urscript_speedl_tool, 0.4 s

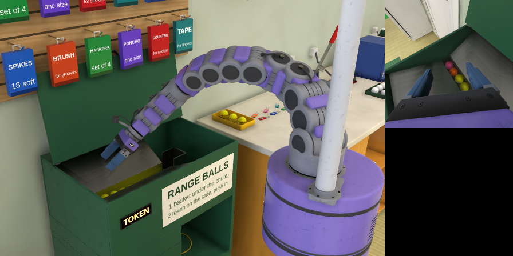R -298 798 1428, -69 67 -27, -37 0 93, 81. Base. Camera 1850, 1 42 91, 100 -1 0

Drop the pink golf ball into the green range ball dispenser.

speedl(in_tool([0.006, -0.005, -0.194, -0.02, 0.02, 0.02]), a=5)
rq_move(1)
set_base([0.000, 0.000, 0.000])
